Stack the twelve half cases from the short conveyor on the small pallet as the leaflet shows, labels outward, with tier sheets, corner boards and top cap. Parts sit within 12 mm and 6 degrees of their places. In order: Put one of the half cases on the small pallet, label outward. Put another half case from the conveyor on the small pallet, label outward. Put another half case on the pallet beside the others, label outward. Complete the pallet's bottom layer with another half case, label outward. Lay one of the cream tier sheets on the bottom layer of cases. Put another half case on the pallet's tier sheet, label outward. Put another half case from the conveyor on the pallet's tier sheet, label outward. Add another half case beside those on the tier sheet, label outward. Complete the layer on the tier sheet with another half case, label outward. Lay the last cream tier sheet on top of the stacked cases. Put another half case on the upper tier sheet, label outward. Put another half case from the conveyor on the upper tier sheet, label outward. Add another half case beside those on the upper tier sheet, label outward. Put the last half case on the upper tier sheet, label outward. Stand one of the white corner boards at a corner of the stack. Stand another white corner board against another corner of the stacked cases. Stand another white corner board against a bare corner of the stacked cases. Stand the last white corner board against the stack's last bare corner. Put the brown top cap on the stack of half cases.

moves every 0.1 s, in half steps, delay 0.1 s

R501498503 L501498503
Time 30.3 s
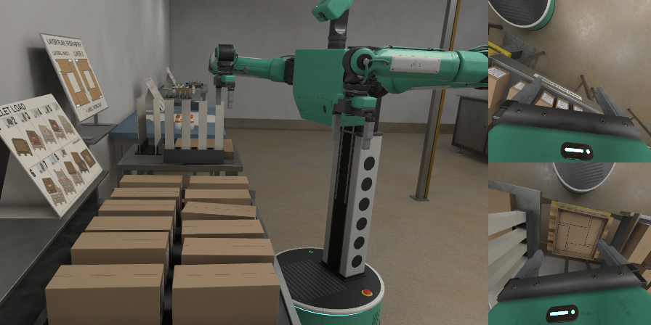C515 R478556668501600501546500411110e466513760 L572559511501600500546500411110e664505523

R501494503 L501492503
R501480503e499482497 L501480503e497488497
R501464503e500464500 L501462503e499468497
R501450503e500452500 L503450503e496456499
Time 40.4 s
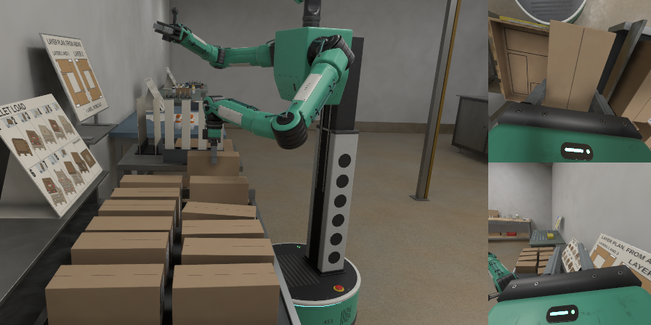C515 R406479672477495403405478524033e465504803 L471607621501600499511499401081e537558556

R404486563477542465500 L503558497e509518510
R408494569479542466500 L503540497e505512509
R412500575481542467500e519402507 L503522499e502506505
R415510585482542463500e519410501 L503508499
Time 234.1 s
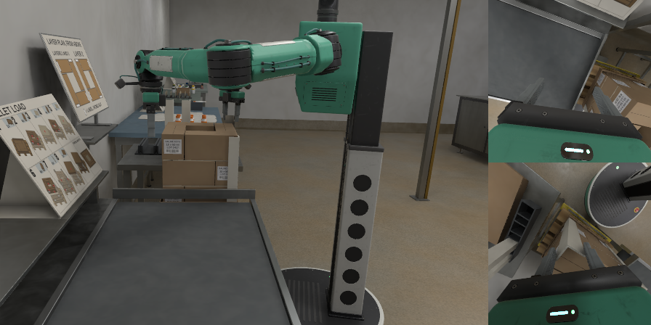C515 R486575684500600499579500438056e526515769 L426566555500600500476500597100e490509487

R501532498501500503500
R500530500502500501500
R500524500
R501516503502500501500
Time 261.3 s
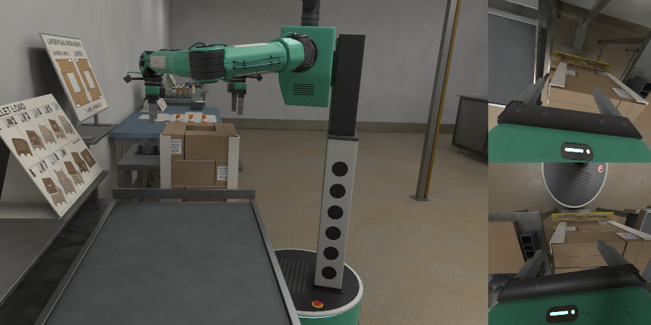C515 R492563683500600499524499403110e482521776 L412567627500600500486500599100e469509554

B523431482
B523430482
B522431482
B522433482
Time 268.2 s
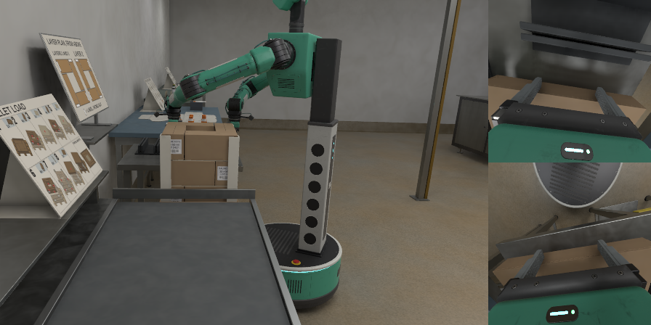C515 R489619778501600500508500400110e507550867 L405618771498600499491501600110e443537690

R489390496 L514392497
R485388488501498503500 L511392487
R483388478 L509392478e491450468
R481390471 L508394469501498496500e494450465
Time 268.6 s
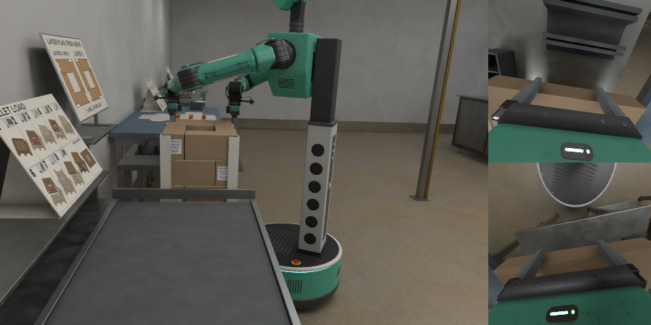C515 R488594775501600500509500400110e500537867 L404593768498600499491501600110e440525683

R481392467501498503500 L506396464e498452462
R482394465 L505398461
R482394465499498504500 L505398461500498496500
R481396467e463420468 L506400464
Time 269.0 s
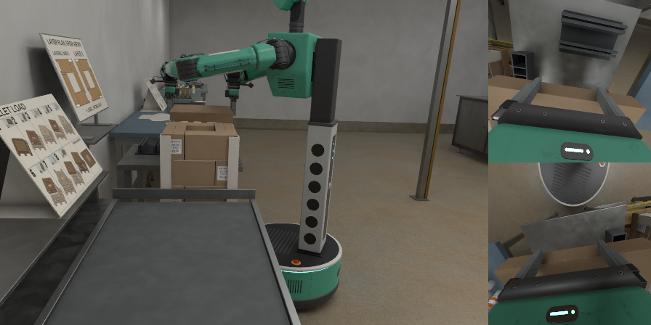C515 R486575769501600501510501401110e494530861 L403575760499600499490501599110e440517676

R482404469499498502500e464404471 L506408468
R485428477e477430478 L510430476501500498500
R489452485e488464487 L512454485
R490474494 L512476496
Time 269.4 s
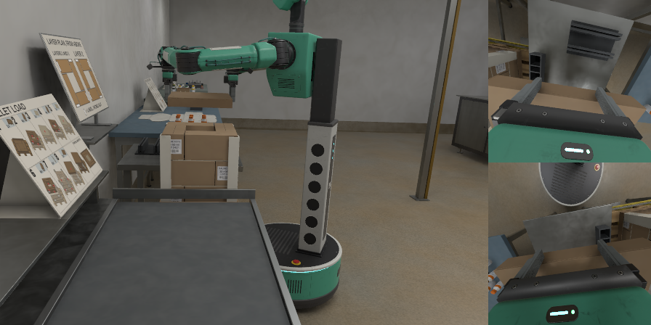C515 R484557762502600501511501401110e487513854 L401557753499600499488501599110e441509669

hold
hold
hold
hold
hold
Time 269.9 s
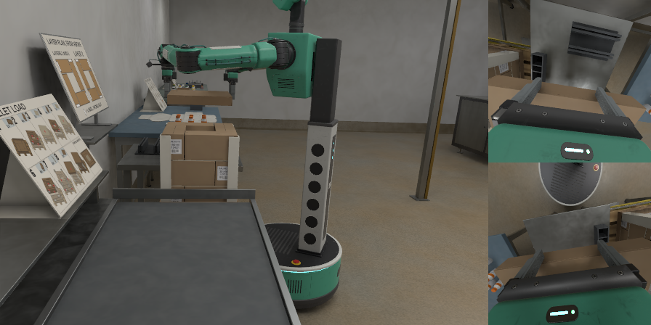C515 R484556762501600501511501401110e486513854 L401556753499600499488501599110e441508669

B497505500
B493512500
B489520500
B485528500
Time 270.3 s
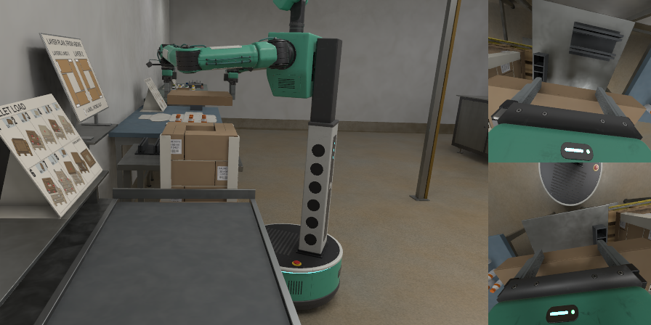C515 R484556760501600500511500401110e487513851 L402556750499600499488501599110e441508667

B480536500
B476543499
B473548499
B470553500
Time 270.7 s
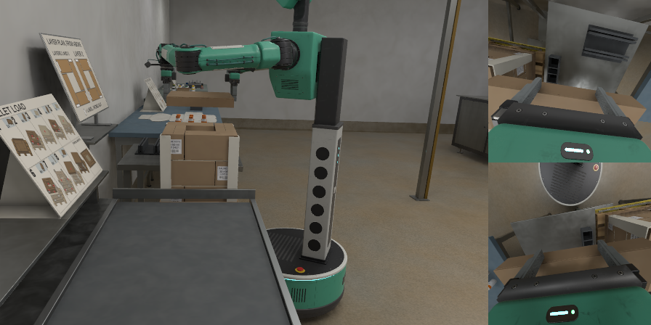C515 R487556738501600501511501401110e490513829 L404556728499600499488501599110e444508644

B469557500
B467561500
B465563500
B465562500
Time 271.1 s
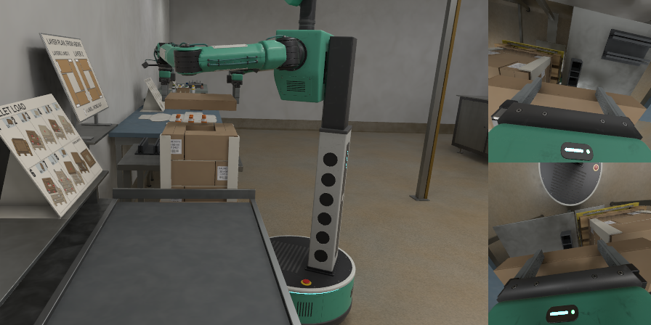C515 R490556713501600501511501401110e492513808 L407556703499600499488501599110e447508623

B466562500
B466561500
B468557500
B470553500
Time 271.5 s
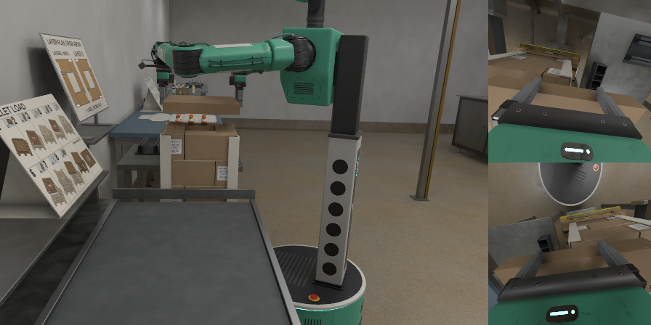C515 R495556680501600501511501401110e497513772 L412556670499600499488501599110e452508587

B473549500
B476544500
B479538500
B483529500
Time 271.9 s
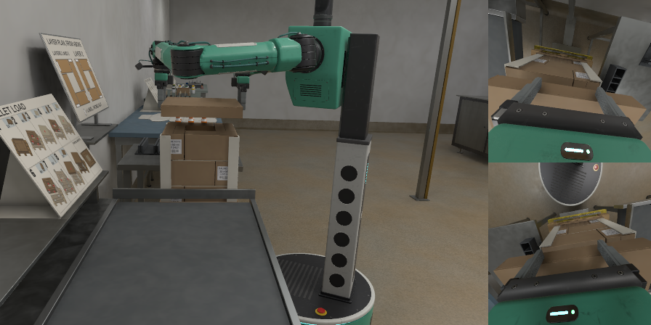C515 R497556660501600501511501401110e500513755 L414556651499600499488501599110e454508570

B488521500
B493514500
hold
hold
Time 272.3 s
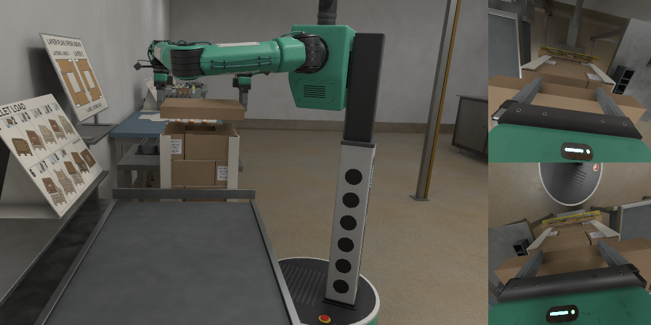C515 R499556651501600501511501401110e501513744 L416556642499600499488501599110e455508559

hold
hold
hold
hold
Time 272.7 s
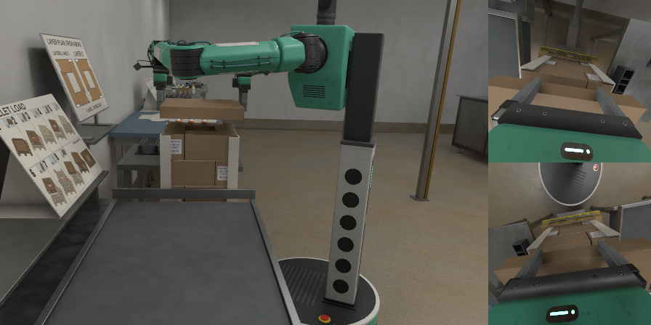C515 R498556652501600501511501401110e501513743 L416556642499600499488501599110e455508559

hold
hold
hold
hold
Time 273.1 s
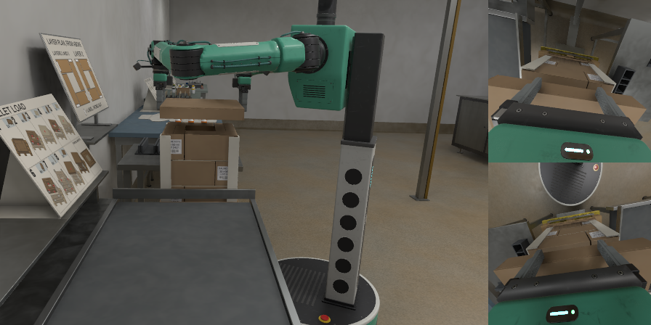C515 R498556651501600501511501401110e501513743 L416556642499600499488501599110e455508558

hold
R489508500 L513508505
R488520502 L510522506
R485536505 L508538507
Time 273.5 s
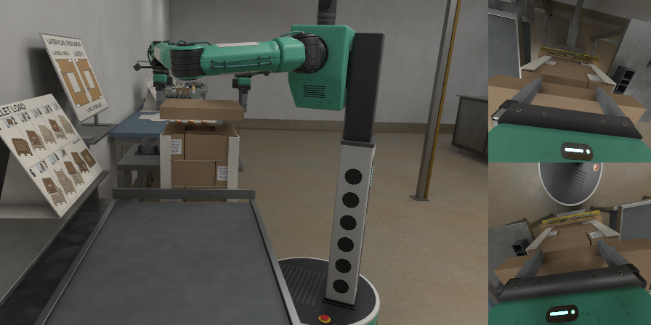C515 R498558651501600501511501401110e501514743 L415558642499600499489501599110e455509559

R483546504 L505548509
R484542502 L507542509
R488530502 L510532508
R490512503 L512514507
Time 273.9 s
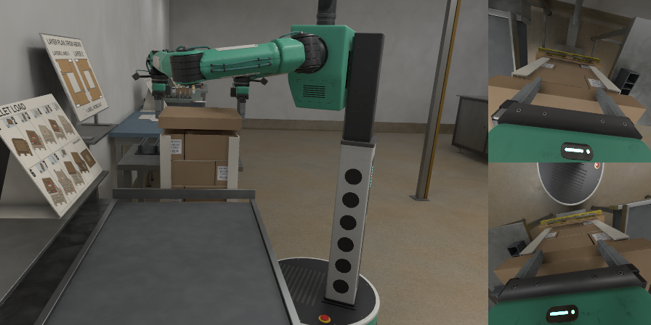C515 R497567652502600501511501401110e502518744 L414566643499600499489501599110e455512559

hold
R491498501
hold
L513502505
R491500501 L514504503
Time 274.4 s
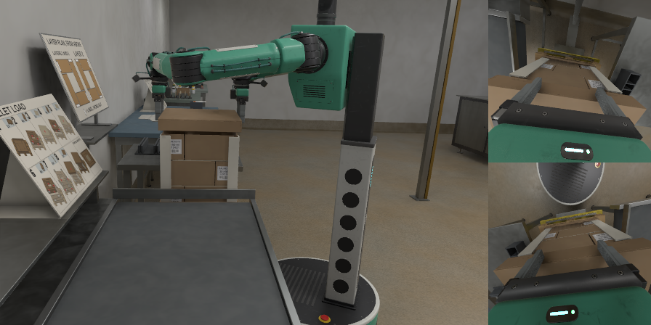C515 R497568652501600501511501401110e503519744 L414568643499600499489501599110e455513560

R492504499 L514508503
R492512499 L514514503
R492518499 L513520505499502497500
R491524501 L513526505
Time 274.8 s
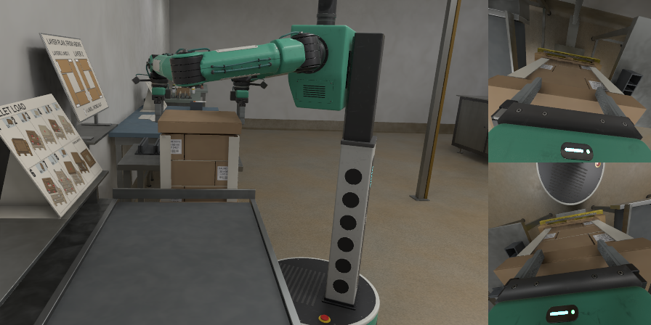C515 R497571652502600501511501401110e503521744 L414571642499600499489501599110e456515560

R491528501 L513530505
R491528501 L513530505
R491526501 L516528504
R493526502 L516528504
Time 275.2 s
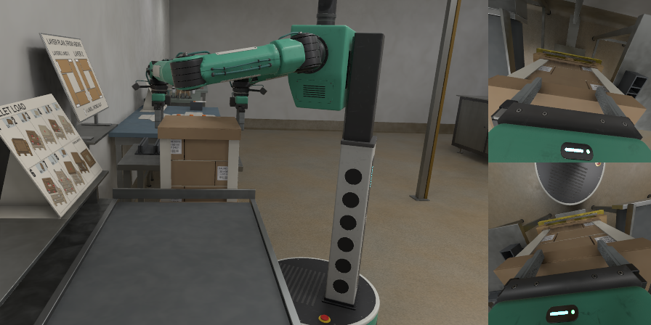C515 R497576651502600501511500401110e504523744 L414576642499600499489501599110e456517560

R493524502 L515526506
R490518503 L513520505
R491512501 L513514505
L515508506
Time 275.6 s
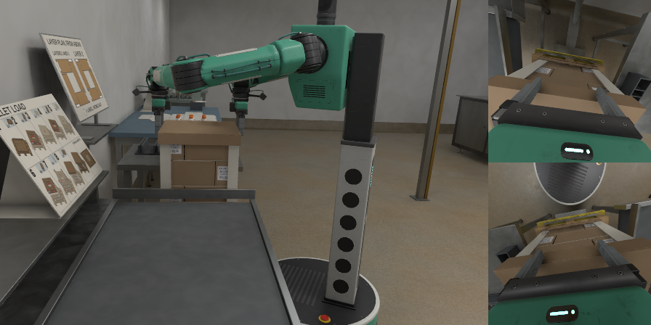C515 R497581652501600501511500401110e505527744 L414581642499600499489501599110e456519560

hold
hold
R497500501499500502500 L509502504
R503498503 L501502503
R514490503 L488494502
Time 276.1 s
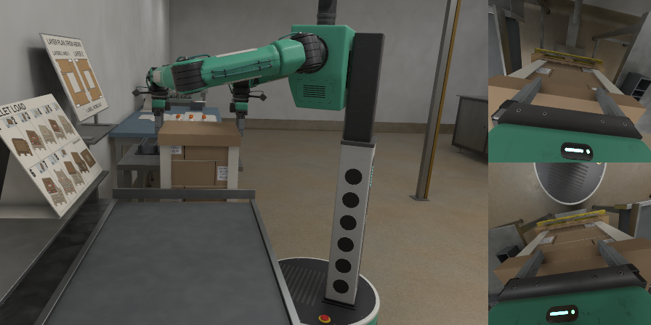C515 R497581651501600501510501401110e505527744 L414581643499600499489501599110e456519561

R524480505 L475480499
R533460504 L471454497e491474512
R535438503 L475432497
R533414502e488454502 L479414498
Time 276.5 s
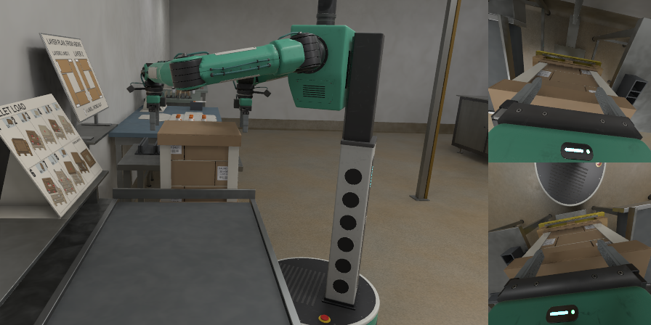C515 R501576652501600500510500401110e505525745 L408576642500600499490502599110e455517562

R529400503 L483404500
R525402503e487436501 L485404500
R521418502e488418504 L487416499
R514440501e492430503 L491436501
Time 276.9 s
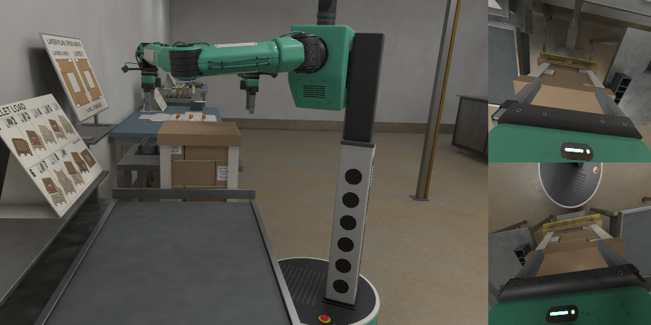C515 R506556653500600500510500401110e502514744 L404557642500600499490501599110e454509564

R511460500e497466501 L496458500
R506482500e500492500 L500480500
R504492501
hold
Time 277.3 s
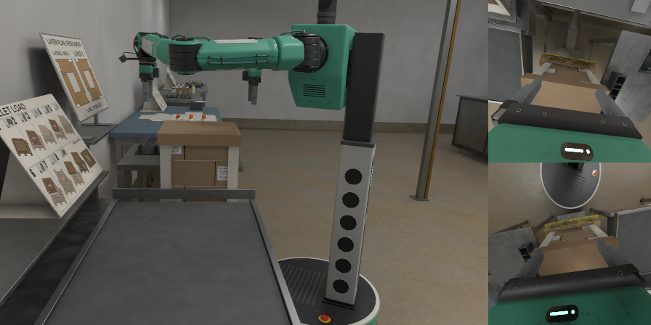C515 R508549653501600501510501401110e501504744 L403549642500600499490501599110e453504565

hold
hold
hold
L502498501
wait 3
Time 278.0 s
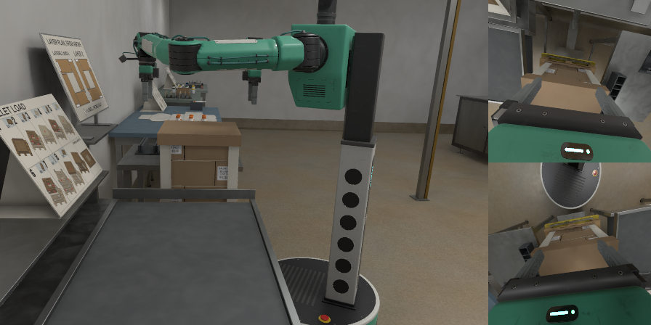C515 R508549653501600501510501401110e501504744 L402549642500600499490501599110e453505565

hold
hold
hold
hold
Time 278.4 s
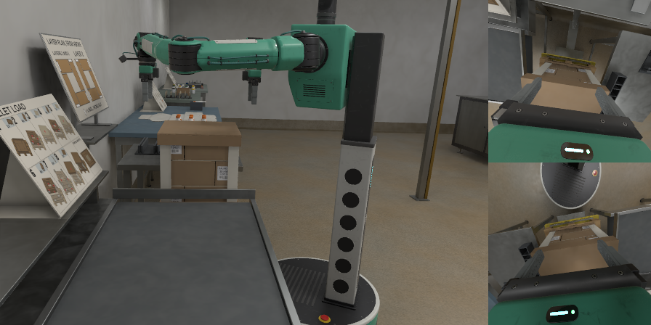C515 R508549653501600501510501401110e501504744 L402550642500600499490501599110e453505565

hold
hold
hold
hold
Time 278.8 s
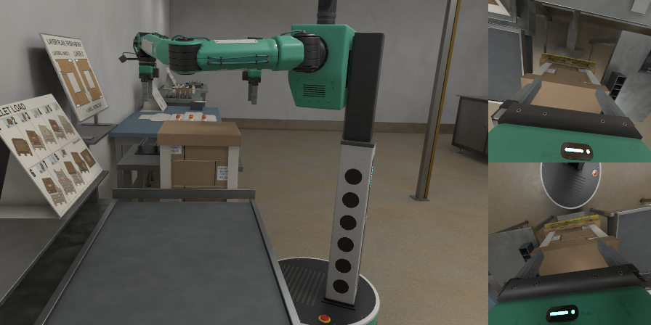C515 R508549653501600501510501401110e501504744 L402550642500600499490501599110e453505565

done
